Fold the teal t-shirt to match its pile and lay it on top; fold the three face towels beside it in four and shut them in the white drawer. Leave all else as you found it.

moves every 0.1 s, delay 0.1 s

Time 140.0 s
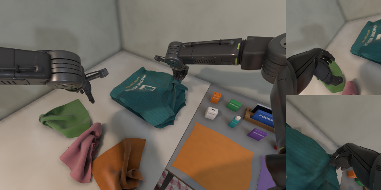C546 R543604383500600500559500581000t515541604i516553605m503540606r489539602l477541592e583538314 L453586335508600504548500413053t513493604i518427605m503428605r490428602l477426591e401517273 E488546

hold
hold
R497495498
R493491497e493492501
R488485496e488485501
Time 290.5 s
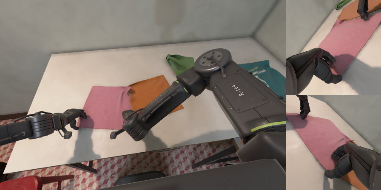C554 R483645314492600498473500596043t513511605i517567605m503568605r489569602l477570592e554567321 L428646315500600500471500404044t513489605i518433606m503432605r489431602l477431592e375560250 E491554

R501503499 L501503499
R501503499 L501503499
hold
Rm501500500 L501502499
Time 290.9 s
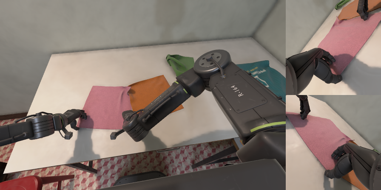C554 R483646314492600498473500596043t513511605i517567605m503568605r489569602l477570592e554568321 L428647315500600500470500404044t513489605i518433606m503432605r489431602l477431592e375561251 E491554

hold
Li500499500
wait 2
Rt500505500i500495500m500496501r500495500l500495500 Lt500495500i500505500m500505500r500505500l500503500
hold
R501502499t500505500i500495500m500496501r500495500l500495500 Lt500495500i500505500r500505500l500503500
Rt500504500i500495500m500495500r500494500l500495500 L500502499t500495500i500505500m500505500r500505500l499503500
